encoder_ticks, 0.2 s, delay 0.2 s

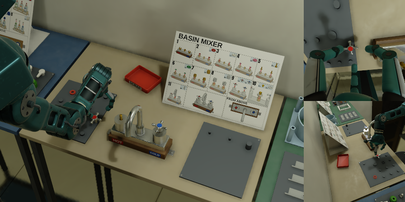R joints -14 27 61 33 -63 122, 546 174 90, 0 0 -100, -45 -89 0, 64, tips 0 -40 152, 35 20 153, -35 20 153. Torso joints 838. Base. Camera -327 -645 1383, 57 37 -73, 55 -84 0
1885,2355,2745,2422,1327,3441,64,0,-40,152,35,20,153,-35,20,153,838,0,0,2048

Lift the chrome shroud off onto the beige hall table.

2022,2356,2840,2490,1057,3233,64,0,-40,153,35,20,152,-34,20,152,838,0,0,2048
